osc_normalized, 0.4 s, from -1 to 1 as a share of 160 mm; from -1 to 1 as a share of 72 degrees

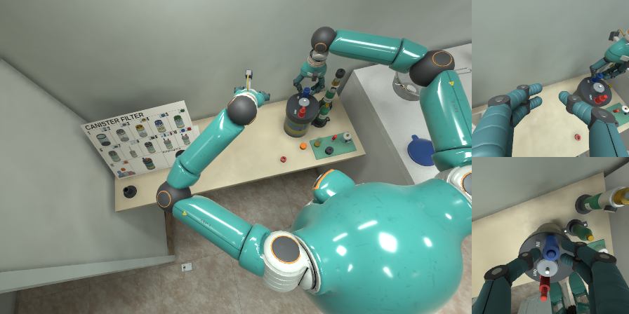R 552 -124 229, 0 0 -100, -40 -92 0, 31, tips 0 -24 146, 12 25 147, -12 23 147. L 522 119 367, 65 -36 -67, -49 -87 0, 25, tips 0 22 145, 12 -20 146, -12 -20 147. Base. Camera 73 285 988, 38 -5 -93, -33 -94 -8

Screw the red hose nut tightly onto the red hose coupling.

[0.000, 0.000, 0.000, 0.000, 0.000, 0.259, 0.53, 0.000, 0.000, 0.000, 0.000, 0.000, 0.000, 0.000, 0.000, 0.000, 0.000, 0.000, 0.000, 0.000, 0.000, 0.000, 0.60, 0.000, 0.000, 0.000, 0.000, 0.000, 0.000, 0.000, 0.000, 0.000, 0.000, 0.000, 0.000]
